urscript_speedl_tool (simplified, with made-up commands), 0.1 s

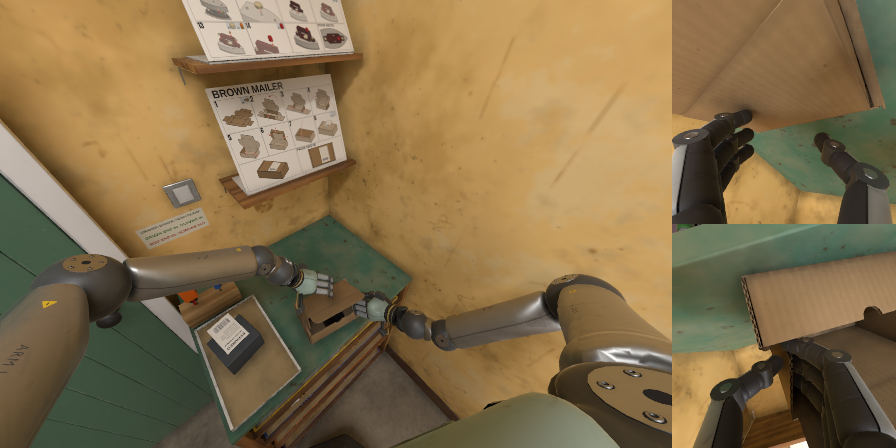R 72 729 435, -65 43 62, -74 -21 -63, 3, tips 0 -10 143, 23 5 145, 0 10 147, -23 8 146. L -61 695 446, 40 86 31, -92 36 17, 69, tips 0 45 145, 23 -44 146, 0 -43 147, -23 -43 147. Base. Head -16 41. Camera 1657, 0 66 75, 100 0 0

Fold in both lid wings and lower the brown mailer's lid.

right: speedl(in_tool([-0.005, -0.015, 0.001, 0.00, 0.00, 0.00]), a=5)
right: rq_move(208)
right: set_thumb([0.000, -0.055, 0.000])
right: set_index([0.000, 0.077, -0.001])
right: set_middle([0.000, 0.035, 0.000])
right: set_ring([0.000, 0.039, 0.001])
left: speedl(in_tool([0.000, 0.000, 0.000, 0.00, 0.00, 0.00]), a=5)
left: rq_move(113)
left: set_thumb([0.000, 0.000, 0.000])
left: set_index([0.000, 0.000, 0.000])
left: set_middle([0.000, 0.000, 0.000])
left: set_ring([0.000, 0.000, 0.000])
set_base([0.000, 0.000, 0.00])
set_head([0.00, 0.00])
